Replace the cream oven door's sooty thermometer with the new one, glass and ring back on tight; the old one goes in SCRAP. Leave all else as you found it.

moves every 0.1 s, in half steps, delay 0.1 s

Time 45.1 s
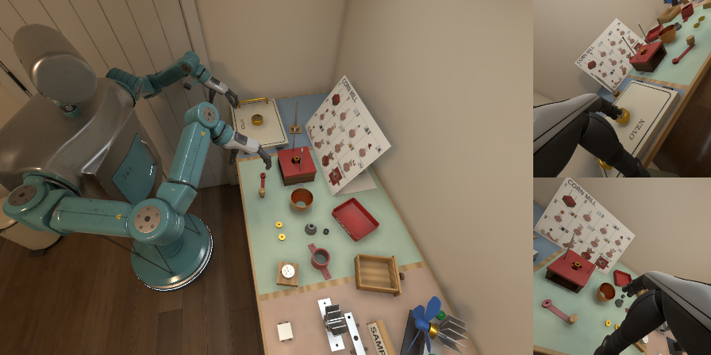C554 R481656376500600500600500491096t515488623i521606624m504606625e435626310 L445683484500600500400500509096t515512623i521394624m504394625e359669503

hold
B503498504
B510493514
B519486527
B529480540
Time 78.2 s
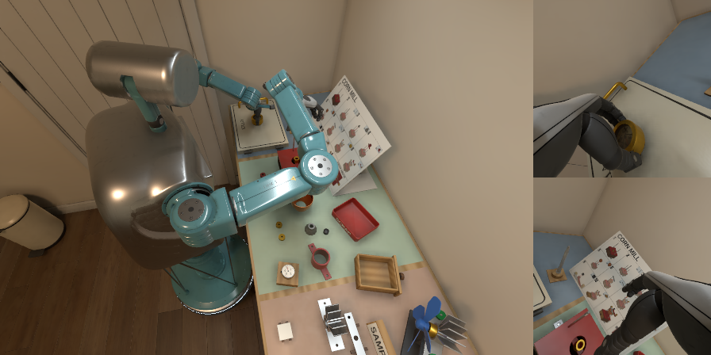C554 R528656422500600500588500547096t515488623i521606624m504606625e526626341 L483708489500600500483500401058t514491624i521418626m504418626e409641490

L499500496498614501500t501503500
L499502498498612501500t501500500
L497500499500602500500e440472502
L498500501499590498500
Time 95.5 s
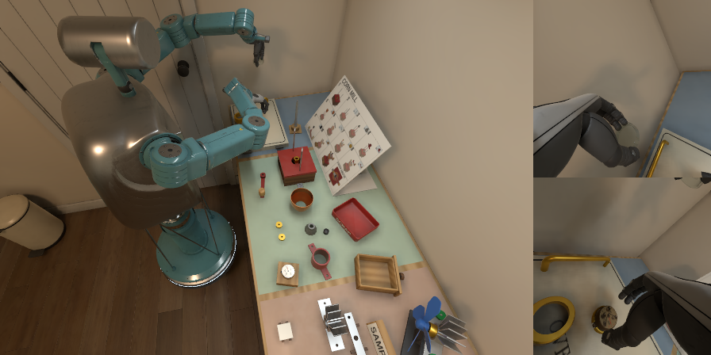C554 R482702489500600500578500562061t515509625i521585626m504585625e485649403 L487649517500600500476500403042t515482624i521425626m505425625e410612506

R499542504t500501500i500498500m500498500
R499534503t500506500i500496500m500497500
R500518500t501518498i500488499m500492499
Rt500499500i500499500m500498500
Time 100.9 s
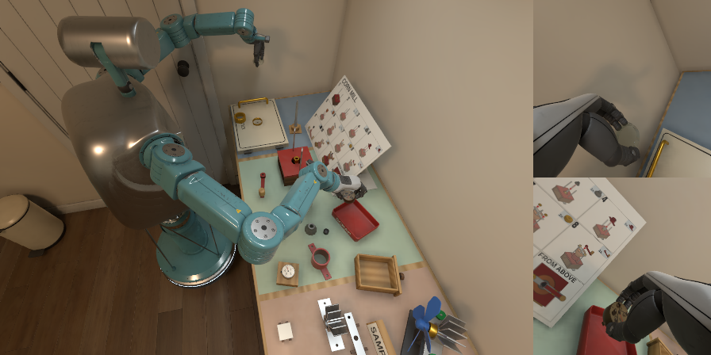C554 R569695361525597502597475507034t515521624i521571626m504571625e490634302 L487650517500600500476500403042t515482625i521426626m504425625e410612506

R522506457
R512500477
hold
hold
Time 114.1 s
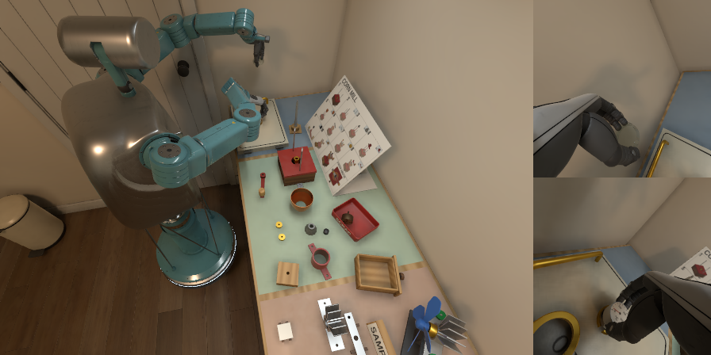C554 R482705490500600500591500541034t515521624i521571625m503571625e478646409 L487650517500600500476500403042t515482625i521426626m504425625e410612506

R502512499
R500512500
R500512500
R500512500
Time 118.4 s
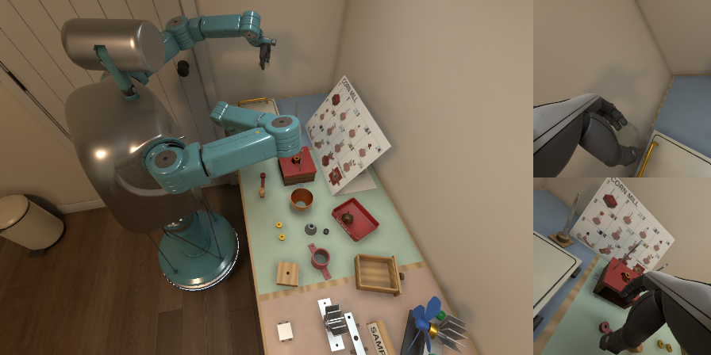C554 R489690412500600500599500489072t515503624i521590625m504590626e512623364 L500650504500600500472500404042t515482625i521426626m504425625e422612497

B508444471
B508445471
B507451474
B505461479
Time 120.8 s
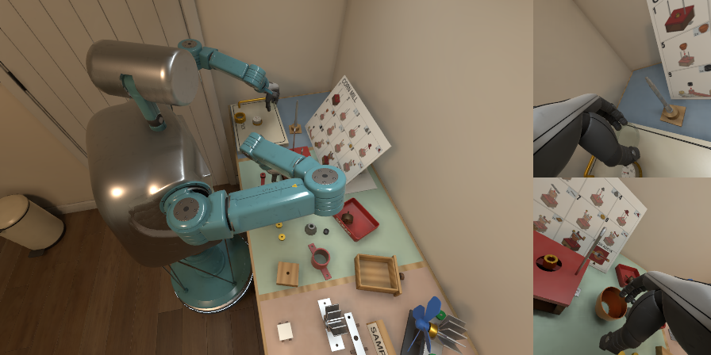C554 R512690377500600500598500478072t515503624i521590625m504590626e529623327 L497686483500600500453500412043t516482625i521426626m504425625e419629492

L436566529500504500500
L443558524500504500500e440514508
L454546519e456504506
L467532515500502500500e467506502
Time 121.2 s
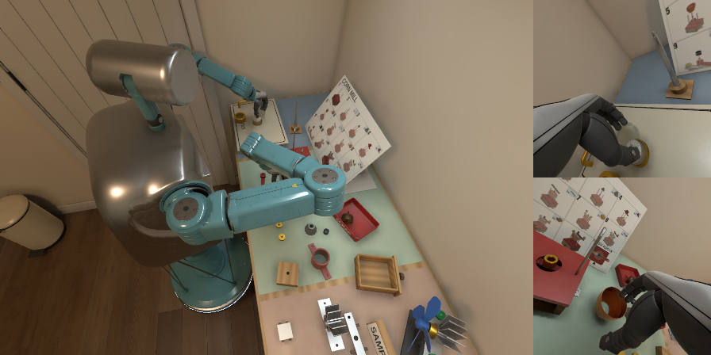C554 R512689377500600500598500478072t515503624i521590625m504590626e529623327 L485699488500600500450500413043t516482625i521426626m504425625e406633494

L483518507e484506501
L495506504
hold
hold
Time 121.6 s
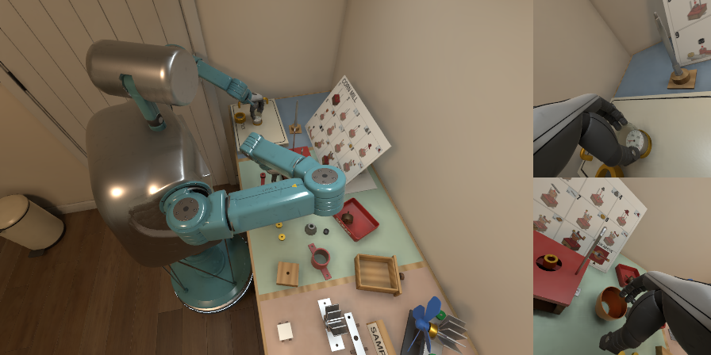C554 R512690377500600500598500478072t515503624i521590625m504590626e529623327 L483701489500600500450500413043t516482625i521426626m504425625e404633494

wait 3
L500502500
L500506500
L500512500
L500512500
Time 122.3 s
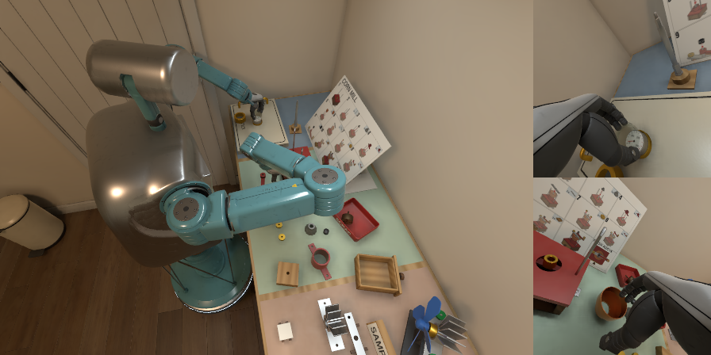C554 R512690377500600500598500478072t515503624i521590625m504590626e529623327 L483702489500600500450500413043t516482625i521426626m504425625e404634494

L500512500
L500512500
L500512500
L500512500
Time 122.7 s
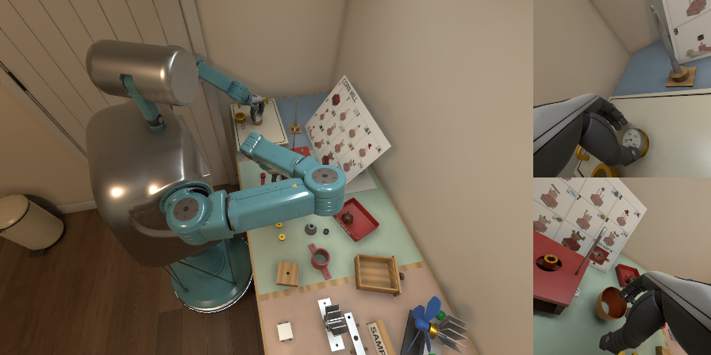C554 R512690377500600500598500478072t515503624i521590625m504590626e529623327 L483704489500600500450500413043t516482625i521426626m504425625e405635494

L500512500
L500512500
L500510500
L500510500
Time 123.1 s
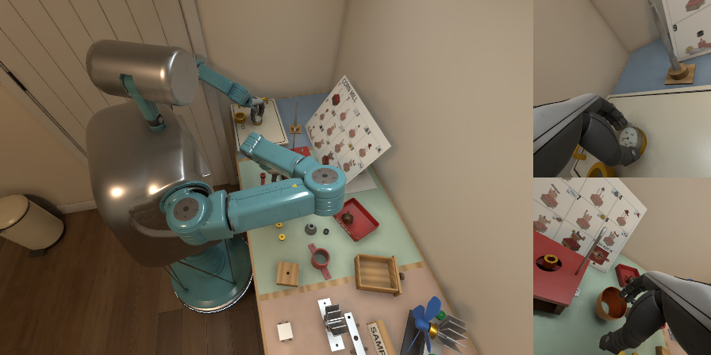C554 R512690377500600500598500478072t515503624i521590625m504590626e529623327 L483707489500600500450500413043t516482625i521426626m504425625e405636494

L500512500
L500510500
L500506500
L500500500
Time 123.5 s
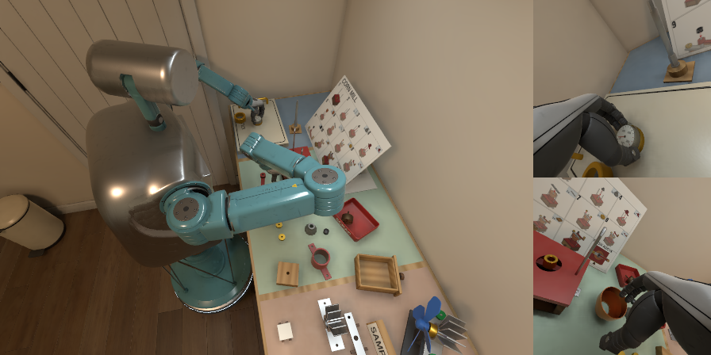C554 R512690377500600500598500478072t515503624i521590625m504590626e529623327 L483709489500600500450500413042t515483625i521426626m504425625e406637494

hold
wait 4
L498500501t500492499i501505499m499503499
L498500501500502500500t500498500i500501500m500501500
Lt500501500i500499500m500499500
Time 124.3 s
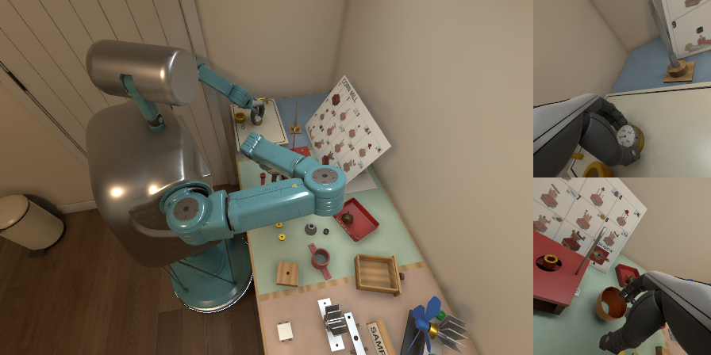C554 R512690377500600500598500478072t515503624i521590625m504590626e529623327 L483708489500600500450500414043t515483625i522425626m504424625e405636494

L500496500500502500500t500501500i499498500m501498500
L500480500500500500500t500502500i500498500m500498500
L498466501500498500500t500502500i500498500m500497500
L490466503t500506500i500493500m500494500
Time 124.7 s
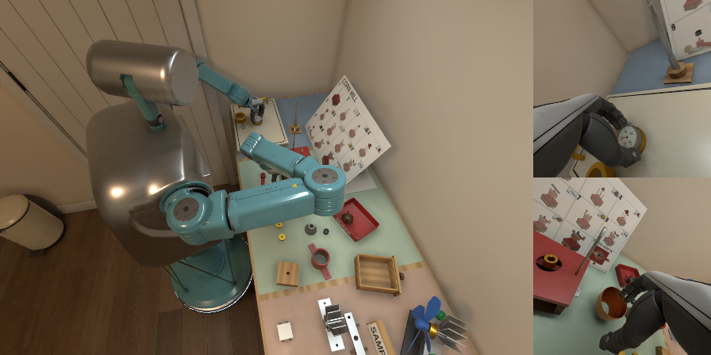C554 R512690377500600500598500478072t515503624i521590625m504590626e529623327 L482705489500600500450500414048t515485625i521423626m504422625e404635494

L477476507t500510500i500489500m500489500
L454490514t500510500i500489500m500490500
L435502520
L427506521
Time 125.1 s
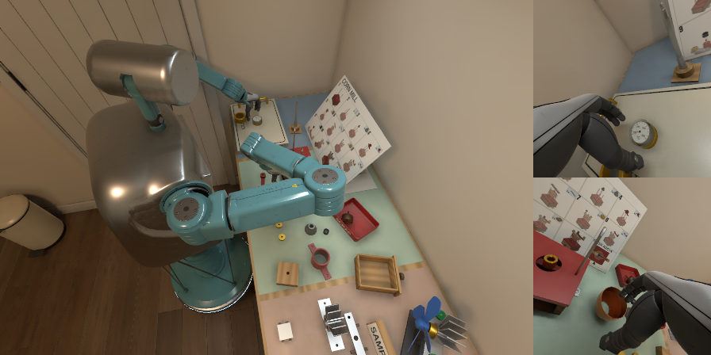C554 R512690377500600500598500478072t515503624i521590625m504590626e529623327 L474702491500600500450500414069t515495625i521411626m504411625e394633494

L429504520
L440502517
L456500514
L477500507
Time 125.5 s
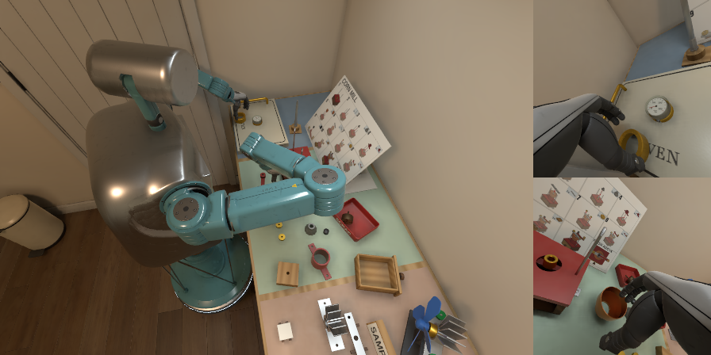C554 R512690377500600500598500478072t515503624i521590625m504590626e529623327 L461702495500600500450500414071t515496625i521411626m504410625e381632492

hold
hold
hold
hold
L499518498i500499500
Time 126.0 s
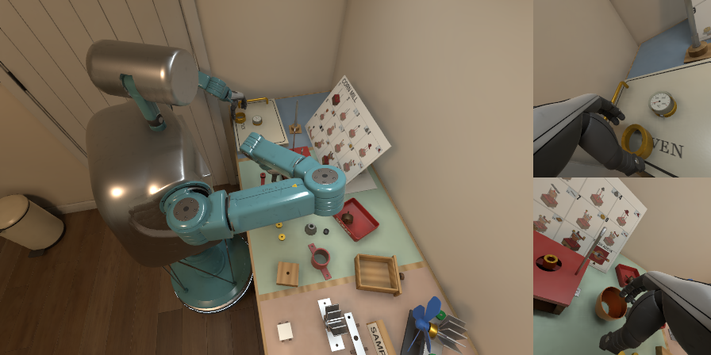C554 R512690377500600500598500478072t515503624i521590625m504590626e529623327 L460703495500600500450500414071t515497625i521411626m504410625e380631492

L501534496t500496500i500502500m500502500
L501538497t500499500i500501500m500501500
L500530500t500499500m500501500
L500518500t500495500i500503500m500502500
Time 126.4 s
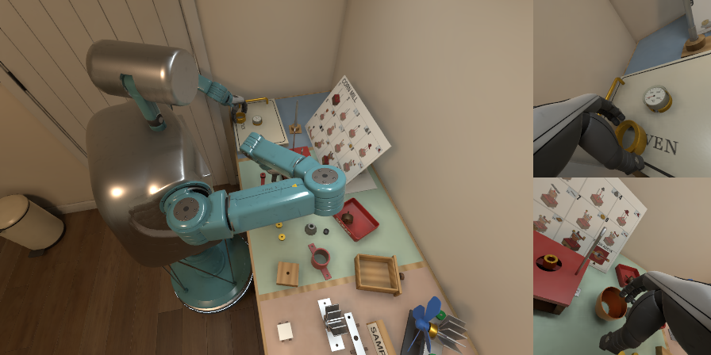C554 R512690377500600500598500478072t515503624i521590625m504590626e529623327 L460709495500600500450500414068t515495625i521411626m504412625e382633492

Lt499500500i500500499m500501500
Lt500496500i500503500m500502500
Lt500502500i500499500m500499500
Li500499500
Lt500498500i500505500m500505500
Li500505500m500505500
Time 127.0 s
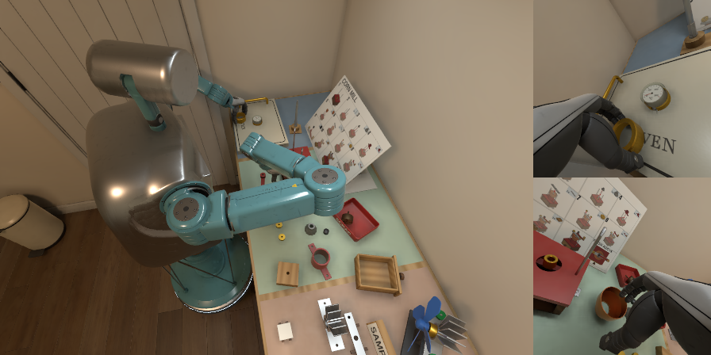C554 R512690377500600500598500478072t515503624i521590625m504590626e529623327 L460710494500600500450500414066t515493625i521413625m504412625e382634492

Li500505500m500505500
Lt500497500i500505500m500505500
Li500505500m500505500
Lt500497500i500505500m500505500
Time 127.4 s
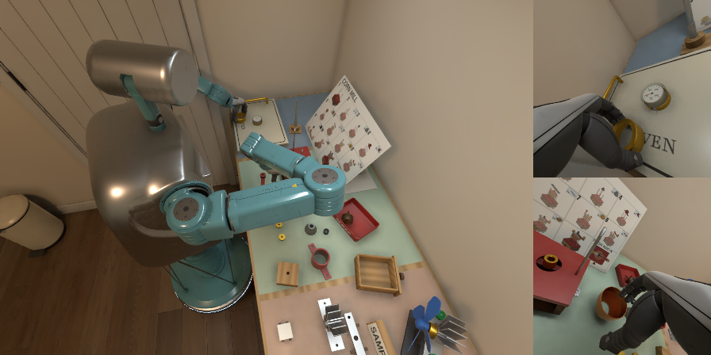C554 R512690377500600500598500478072t515503624i521590625m504590626e529623327 L460710495500600500450500414055t515490625i521420626m504420625e382634492

Lt500502500i500500499m500502500
Lt500495500i500503500
Lt500488499i500507499m500502499
Lt501483498i500510499m500504499
L500488500
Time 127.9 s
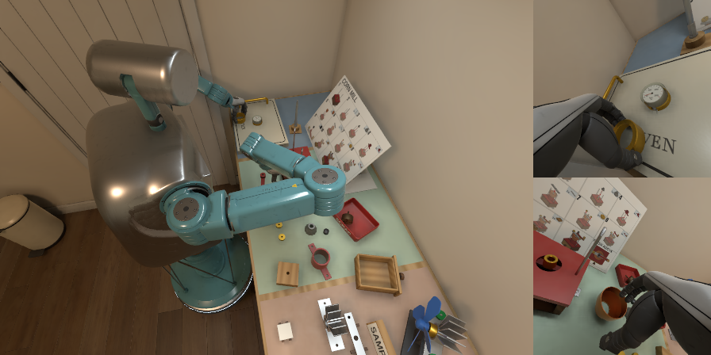C554 R512690377500600500598500478072t515503624i521590625m504590626e529623327 L460710494500600500450500414052t515488625i521422625m504421625e382634492

L500464500t501484498i499512499m500507499
L507448496500488500500t501484498
L517446488500468500500
L538452482500448500500e586500513
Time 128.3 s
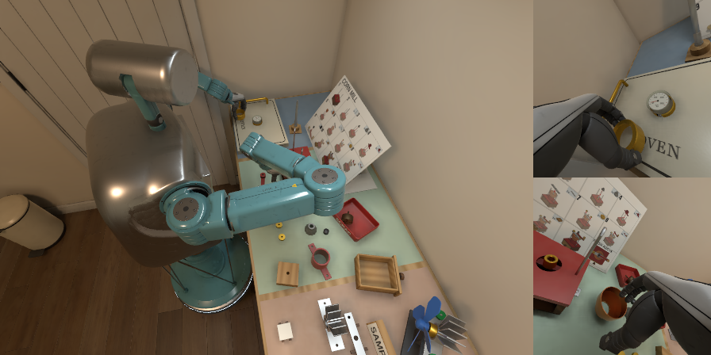C554 R512689377500600500598500478072t515503624i521590625m504590626e529623327 L462701493500600500459500409051t515488625i521422626m504422625e384632492

L565456481500430500500e634498512
L579474484501424502500
L574500487501426502500
L557522488501436502500
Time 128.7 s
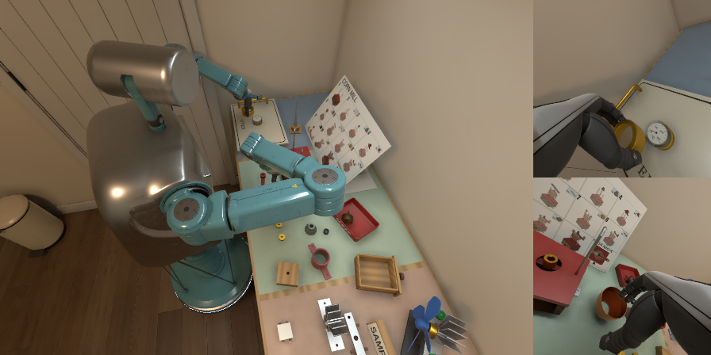C554 R512690377500600500598500478072t515503624i521590625m504590626e529624327 L476697490500600500509500400051t515488625i521422626m504422625e412634493

L541530489502450499500
L527526492502468499500
hold
hold
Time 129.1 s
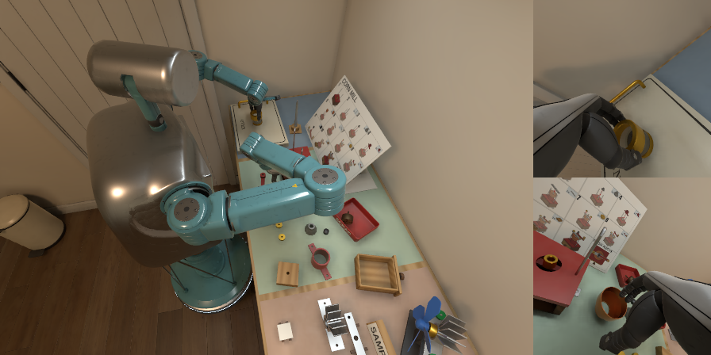C554 R512690377500600500598500478072t515503624i521590625m504590626e529624327 L482702489500600500534500406051t515488625i521422626m504422625e424638490

L501498502
hold
hold
hold
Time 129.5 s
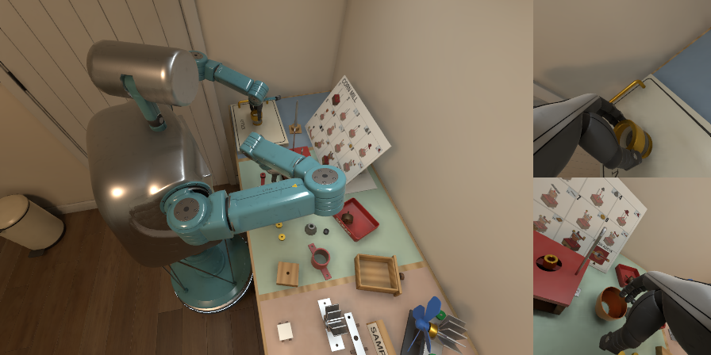C554 R512690377500600500598500478072t515503624i521590625m504590626e529624327 L482701489500600500533500406051t515488625i521422626m504422625e424638490

hold
L500502500
L503506501
L503510501
L503510501
L500510500
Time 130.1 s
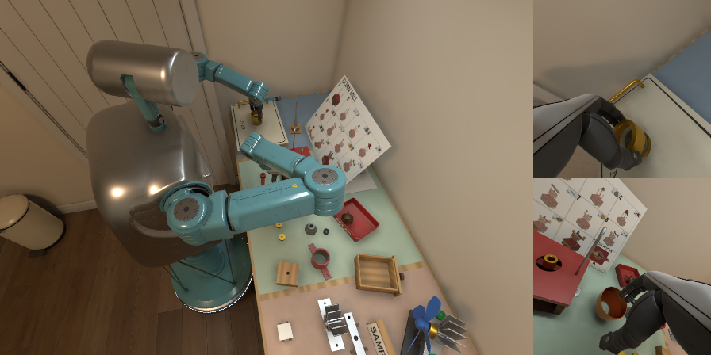C554 R512690377500600500598500478072t515503624i521590625m504590626e529624327 L482703489500600500533500406051t515488625i521422626m504422625e425639489

L500510500
L500510500
L500512500
L500512500
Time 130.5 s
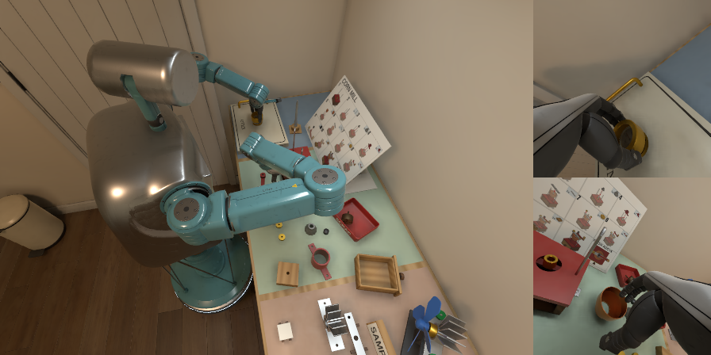C554 R512690377500600500598500478072t515503624i521590625m504590626e529624327 L483705489500600500533500406051t515488625i521422626m504422625e425640489

L500510500
L500510500
L500510500
L500508500
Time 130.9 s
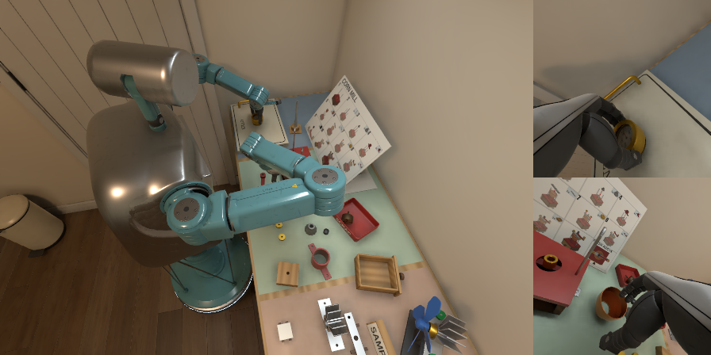C554 R512690377500600500598500478072t515503624i521590625m504590626e529624327 L483708489500600500533500406051t515488625i521422626m504422625e425641489

L500500500
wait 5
L500500500500502500500
L500500500500516500500
L500500500498534501500
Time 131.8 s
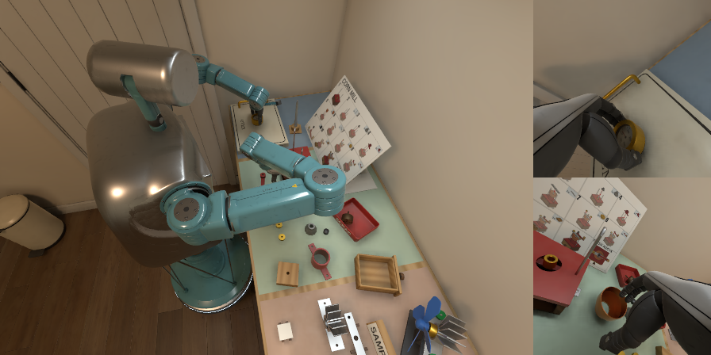C554 R512690377500600500598500478072t515503624i521590625m504590626e529624327 L483708489500600501532501405051t515488625i521422626m504422625e424641489

L502500499498566501500
L502500499499592498500
L499500498499606498500e413472523
L499500498500610500500t499483498
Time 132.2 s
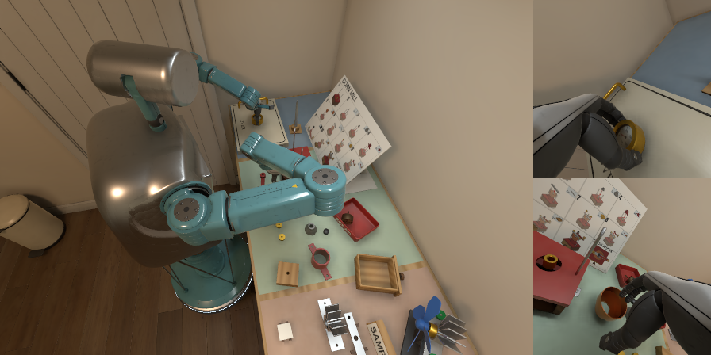C554 R512690377500600500598500478072t515503624i521590625m504590626e529624327 L483708489500600500480500402051t516489625i521423626m504422625e411638493

L499500498500610500500
L497500499498608501500
L497500499498600501500
L497502499498590501500e460478500
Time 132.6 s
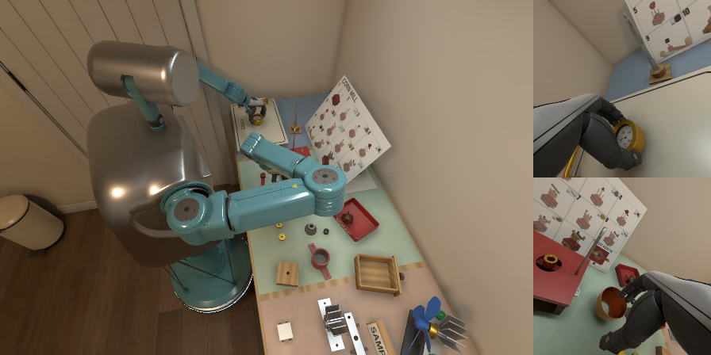C554 R512690377500600500598500478072t515503624i521590625m504590626e529624327 L483708489499600500417500444051t515488625i521422626m504422625e395634494

L498500501498580501500
L496500501498568501500
L497500503500560500500
L499500503500558500500
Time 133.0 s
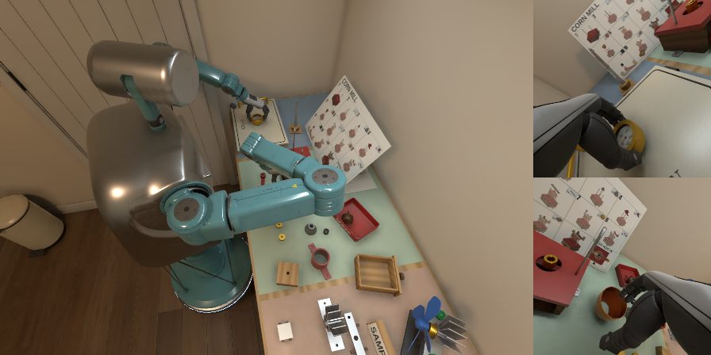C554 R512690377500600500598500478072t515503624i521590625m504590626e529624327 L482708488500600500400500496051t515488625i521422626m504422625e393631494

L499500504500560500500
L499500504499562503500
L499500504499564503500
L499500503498572501500
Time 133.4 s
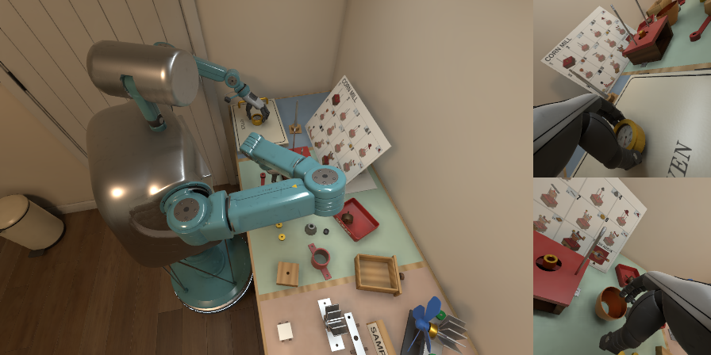C554 R512690376500600500598500478072t515503624i521590625m504590626e529624327 L482708488500600501408500539051t516488625i521422626m504422625e397632494

L499500503498588501500
L499500504501602502500
L501500504501608502500
L501500504501610502500e610514476
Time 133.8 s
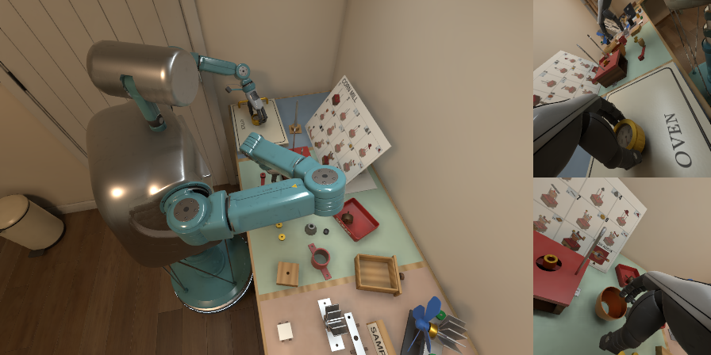C554 R512690377500600500598500478072t515503624i521590625m504590626e529624327 L482708488500600501451500587051t516488625i521422626m504422625e411637493

L501500504499610503500
L501500504501610502500
L503500503501610502500e599502456
L503500503501610502500
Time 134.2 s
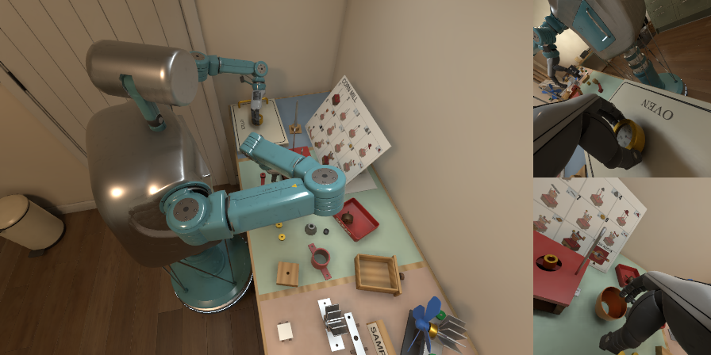C554 R512690377500600500598500478072t515503624i521590625m504590626e529624327 L482708489501600500527500596051t516487625i521422626m504421625e433639486

L505500503503610501500
L504500501503594501500
L504500501501554502500
hold
